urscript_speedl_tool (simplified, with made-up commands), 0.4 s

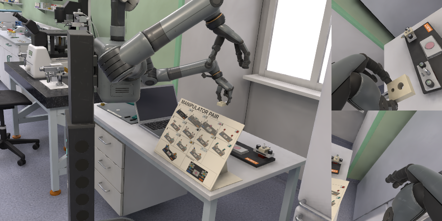R 222 184 1139, 0 100 0, 99 0 15, 96, tips 17 -13 122, 29 106 123, 6 107 125, -18 107 121. L 367 509 1806, 7 99 8, -83 1 56, 17, tips 17 -24 123, 26 -70 125, 6 -45 63, -14 -43 56. Base. Camera 715, 2 31 95, 100 -7 0

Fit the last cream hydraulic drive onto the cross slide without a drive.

right: speedl(in_tool([0.000, 0.000, 0.000, 0.00, 0.00, 0.00]), a=5)
right: rq_move(0)
right: set_thumb([0.000, 0.000, 0.000])
right: set_index([0.000, 0.000, 0.000])
right: set_middle([0.000, 0.000, 0.000])
right: set_ring([0.000, 0.000, 0.000])
left: speedl(in_tool([0.132, -0.145, 0.154, 0.00, 0.00, 0.00]), a=5)
left: rq_move(251)
left: set_thumb([0.000, 0.000, 0.000])
left: set_index([0.000, 0.000, 0.000])
left: set_middle([0.000, 0.000, 0.000])
left: set_ring([0.000, 0.000, 0.000])
set_base([0.000, 0.000, 0.000])
